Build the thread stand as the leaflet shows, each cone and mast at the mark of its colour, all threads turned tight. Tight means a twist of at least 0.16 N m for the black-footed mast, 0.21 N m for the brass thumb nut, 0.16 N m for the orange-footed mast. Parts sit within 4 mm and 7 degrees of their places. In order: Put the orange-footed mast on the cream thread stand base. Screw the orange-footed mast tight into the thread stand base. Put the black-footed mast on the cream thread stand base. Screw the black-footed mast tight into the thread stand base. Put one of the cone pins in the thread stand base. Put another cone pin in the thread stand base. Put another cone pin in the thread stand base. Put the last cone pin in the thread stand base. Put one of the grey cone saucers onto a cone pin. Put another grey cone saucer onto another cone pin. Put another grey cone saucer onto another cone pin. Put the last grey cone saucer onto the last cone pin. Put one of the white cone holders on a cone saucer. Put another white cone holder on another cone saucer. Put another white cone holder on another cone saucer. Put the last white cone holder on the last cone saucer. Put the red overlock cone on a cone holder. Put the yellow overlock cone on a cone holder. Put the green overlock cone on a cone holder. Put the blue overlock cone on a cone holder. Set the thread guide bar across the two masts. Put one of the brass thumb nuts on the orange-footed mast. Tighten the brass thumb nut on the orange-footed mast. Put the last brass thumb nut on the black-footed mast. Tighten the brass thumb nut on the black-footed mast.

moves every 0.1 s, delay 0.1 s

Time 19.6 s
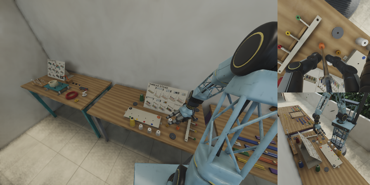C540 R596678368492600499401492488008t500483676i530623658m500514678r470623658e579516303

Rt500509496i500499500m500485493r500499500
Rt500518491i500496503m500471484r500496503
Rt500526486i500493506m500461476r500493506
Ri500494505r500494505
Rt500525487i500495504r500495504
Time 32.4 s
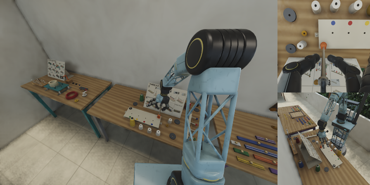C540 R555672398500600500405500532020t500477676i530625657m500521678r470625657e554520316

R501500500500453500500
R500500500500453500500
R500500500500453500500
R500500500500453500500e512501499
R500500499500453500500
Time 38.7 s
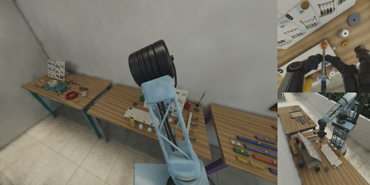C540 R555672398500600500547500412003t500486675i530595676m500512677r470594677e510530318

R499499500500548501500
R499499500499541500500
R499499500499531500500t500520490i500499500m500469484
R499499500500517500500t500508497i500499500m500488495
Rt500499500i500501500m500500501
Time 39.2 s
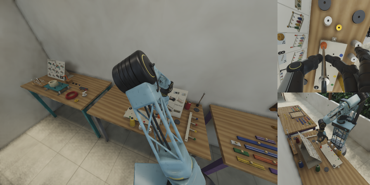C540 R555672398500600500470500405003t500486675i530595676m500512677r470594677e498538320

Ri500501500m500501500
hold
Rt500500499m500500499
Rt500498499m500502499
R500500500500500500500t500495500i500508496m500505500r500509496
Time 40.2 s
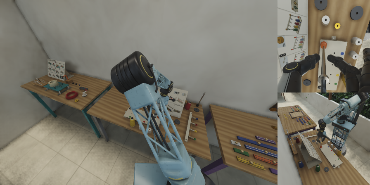C540 R555672398500600500475500403020t500477676i530617664m500520678r470620661e499537320

R501499500500454500500r500504496
R500500500500453500500
R499499500501452500500i500502498r500503497
R500499500501451500500r500505496
R500499499500451500500
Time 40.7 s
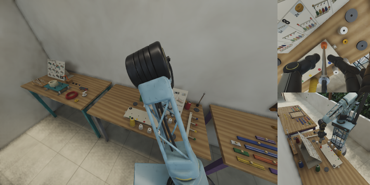C540 R555672398500600500561500420020t500478676i530624657m500520678r470622660e513529318

R500500500500452500500r500503497
R500499501500452500500
R500499500500453500500
R500499499501453500500
R500500499501453500500
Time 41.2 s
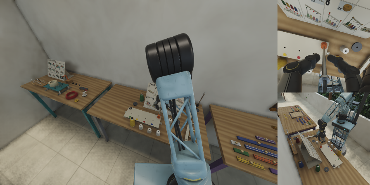C540 R555672398500600500599500490020t500478676i530625657m500520678r470624657e523525317

R501500499500453500500e518496499
R501500500500453500500
R500499500500452500500
R500499500500452500500
R500500500500453500500
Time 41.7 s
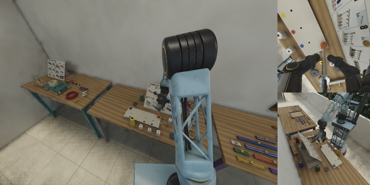C540 R555671398500600501562499578020t500478676i530625657m500520678r470625657e536522316

R500500500500453500500
R501499500500453500500
R501500500500453500500
R500500500500453500500
R500500499500453500500
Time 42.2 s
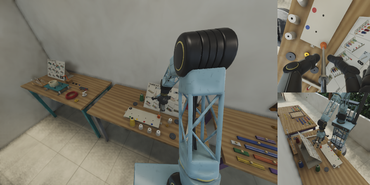C540 R555671398500600500487500599020t500478676i530625657m500520678r470625657e544520316

R500500500500453500500
R501500500500453500500e512499500
R501499500500453500500
R500499500500452500500
R500500500500452500500
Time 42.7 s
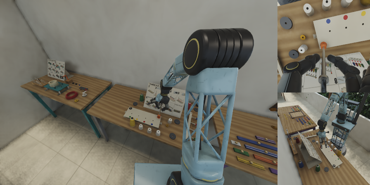C540 R555671398500600500410500543020t500478676i530625657m500520678r470625657e553520316

R500500500500453500500
R500500500500453500500
R500500500500453500500
R501500500500453500500
R500500500500453500500
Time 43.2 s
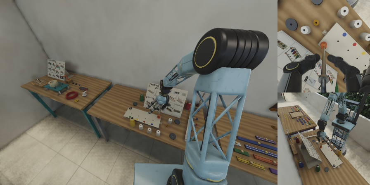C540 R555671398500600500410500456020t500478676i530625657m500520678r470625657e562520316

R500500500500453500500
R500500500500452500500
R500500500500452500500
R500500500500453500500e513502500
R500500500500466500500
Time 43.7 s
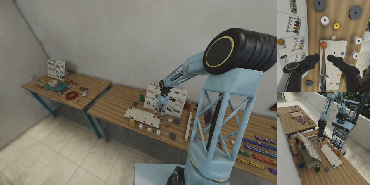C540 R555671398500600500471500404020t500478676i530625657m500520678r470625657e569521316

R500500500500485500500
hold
hold
hold
hold
R500501500t500502500m500498500
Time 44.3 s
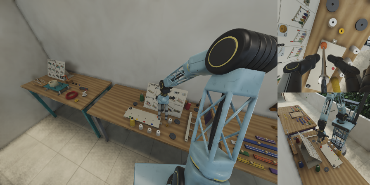C540 R555671398500600500492500400020t500478676i530625657m500520678r470625657e571521316

Rt500505500m500495500
Rt500505500m500495500
Rt500505500m500494500
Rt500505500m500494500
Rt500505500m500494500
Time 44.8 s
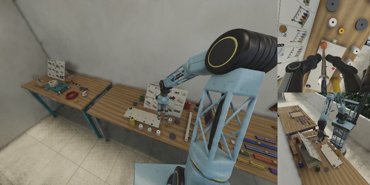C540 R555672398500600500492500400009t500483676i530625657m500515678r470625657e571521316

Rt500501500m500498499
Rt500510495i500497503m500483492r500497503
Rt500519490i500493506m500469483r500493506
Rt500526485i500493506m500460475r500493506
R500500500500502500500t500525487i500492506m500461476r500492506
R500499500500511500500i500492506m500461476r500492506
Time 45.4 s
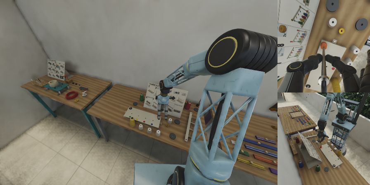C540 R555672398500600500492500400003t500486675i530619661m500512678r470619662e571522316

R500499499500523500500i500492506r500492506
R500499499501535500500i500492505r500492505
R499499500501543500500i500492505r500492505
R499499500500547500500i500492505r500492505
R500499500500547500500i500492505r500492505
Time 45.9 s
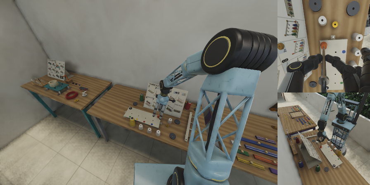C540 R555672398500600500446500416003t500486675i530607670m500512678r470607670e567521316

R500499500500547500500i500492504
R500499500500547500500
R499499500500547500500
R499499500500547500500i500497501
R500499500500547500500e482499500
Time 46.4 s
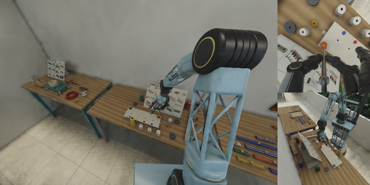C540 R555672398500600500401500490003t500486675i530597675m500512678r470600675e559520316

R500499500500547500500
R499499500500547500500
R499499500500547500500
R499499500500547500500
R500499500499547500500
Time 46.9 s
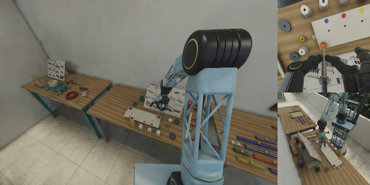C540 R555672398500600500430499571003t500486675i530595676m500512678r470599675e550520316

R500499500499547500500
R499499500500547500500
R499499500500547500500e481502500
R500499500500547500500
R499499500499546500500
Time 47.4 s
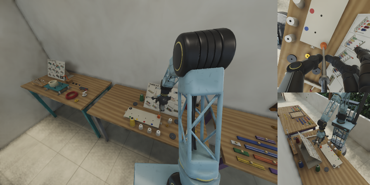C540 R555672398499600501511500599003t500486675i530595676m500512678r470599675e542521316

R500499500499546500500
R500499500500547500500
R499499500500547500500
R500499500499547500500
R500499500499547500500e478506501
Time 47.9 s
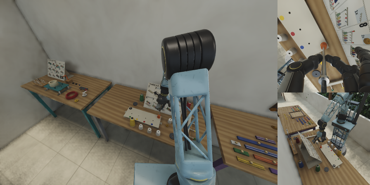C540 R555672398500600501584500554003t500486675i530595676m500512678r470599675e533522317

R499499500500547500500
R499499500500548500500
R499499500500549500500
R499499500500549500500
R499499499500549501500
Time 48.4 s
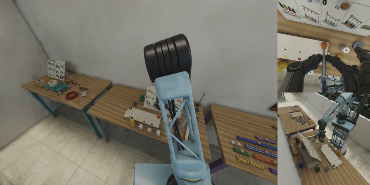C540 R555672398500600500594500467003t500486675i530595676m500512678r470599675e521526317

R500499500499549501500e473511503
R499499500499549500500
R499499500500549500500
R499499499500549500500
R499499499499548500500
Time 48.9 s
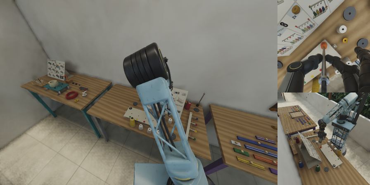C540 R555672398500600500530500405003t500486675i530595676m500512678r470599675e507532319

R499499500500540500500
R499499500500531500500t500520490m500468482
R499499500500518500500t500508497m500487495
R499499500t500499500m500500501
Rm500501500
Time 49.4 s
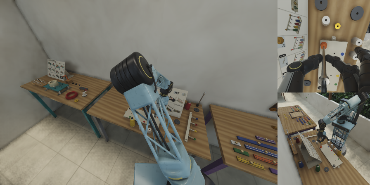C540 R555672398500600500465500406004t500486675i530595676m500513678r470599675e497539320

hold
Rt500500499m500500499
Rt500498499m500502499
Rt500494499i500508496m500506499r500507496
Rt500493500i500517491r500514491
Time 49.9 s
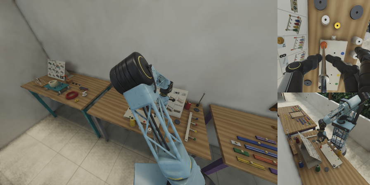C540 R555672398500600500465500406009t500483675i530595676m500515678r470599675e497539320

Ri500517490m500504500r500514491
R501500500500498500500t500498501i500516489r500514490
R500500500500482500500i500514490r500513490
R500500500500463500500r500510492
R501499499500454500500i500506495r500506495e524485497
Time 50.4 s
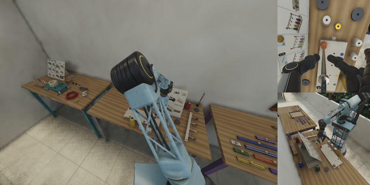C540 R555672398500600500483500401020t500477676i530621660m500520677r470620661e501536319

R501499500500453500500i500502498
R499500500500452500500i500502498r500501499
R500500500501451500500i500504496
R501499499501451500500
R500499499500452500500i500504496
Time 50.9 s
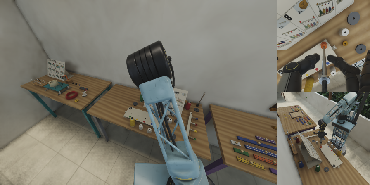C540 R555672398500600500560500420020t500477676i530622660m500520677r470624658e512530318

R500499500500453500500i500503497r500502498
R500500500500453500500
R500499500500452500500
R500499500500452500500e519494499
R500499500500453501500i500503497
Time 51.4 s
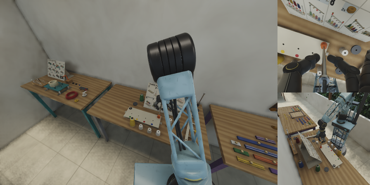C540 R555672398501600500600499499020t500477676i530621660m500520677r470623659e525524317

R500500500500453501500
R501500500500453500500
R500500500500453500500i500503497
R500500499500453500500
R501499500501453500500i500503497
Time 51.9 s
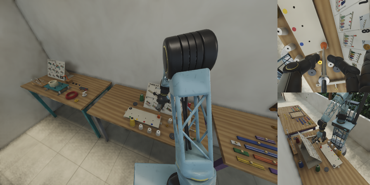C540 R555672398500600500563500578020t500477676i530620662m500520677r470623659e536522317

R500499500501453500500i500503497
R500500500500452500500i500503497
R500500500499452500500i500503497
R501500500500453500500
R501500499500453500500e513499499
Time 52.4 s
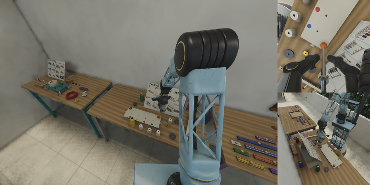C540 R555672398500600500478500597020t500477676i530617664m500520677r470623659e545520316

R500500499500453500500
R500499500500453500500
R501499500500453500500i500506495
R500500500500453500500
R500500500500452500500
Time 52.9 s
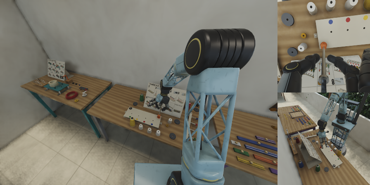C540 R555672398500600500410500543020t500477676i530616664m500520677r470623659e553520316

R500500500500452500500i500505496
R501500500500453500500i500505496
R500500500500453500500i500505496
R500500500500453500500i500504496
R500500500500453500500e513501500
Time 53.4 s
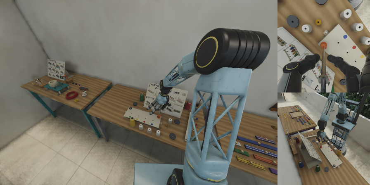C540 R555672398500600500410500456020t500477676i530622659m500520677r470623659e562520316

R500500500500453500500i500503497
R500500500500453500500
R501500500500453500500i500503497
R500500500500465500500i500504496
R499500500500484500500
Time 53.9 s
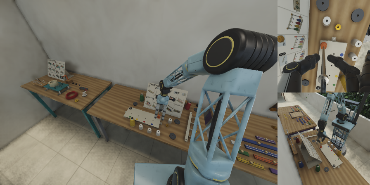C540 R555672398500600500479500402020t500477676i530622660m500520677r470623659e570521316

R499500500
hold
hold
hold
hold
R500501500t500502500i500503497m500500501r500502498
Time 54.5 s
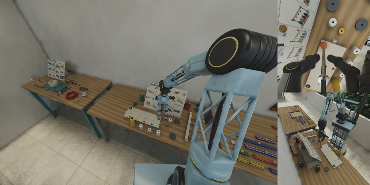C540 R555672398500600500492500400020t500477676i530621660m500520677r470623659e572522316

Rt500505500m500496501
Rt500505500
Rt500505500i500504496m500494500
Rt500505500m500494500
Rt500505500m500494500
